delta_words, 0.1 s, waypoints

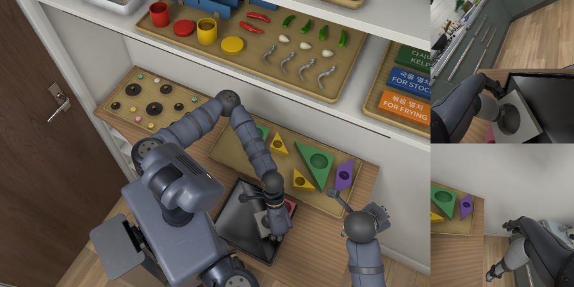R 393 966 297, 0 100 0, 84 0 55, 96, tips 15 -12 123, 21 106 124, 4 106 125, -13 107 122, -28 104 102. L 161 1162 329, 1 100 2, -25 -2 97, 10, tips 16 -34 124, 24 -60 125, 6 -59 126, -10 -43 56, -22 -42 51. Base. Camera 2043, -3 86 51, 100 3 0

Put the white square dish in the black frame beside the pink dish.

R right 0t500500500 L right 1 down 17 away 1 tipnear 1 ccw 2 close 10t502481493i499507497m499509496r501501501l500500500 B500500499
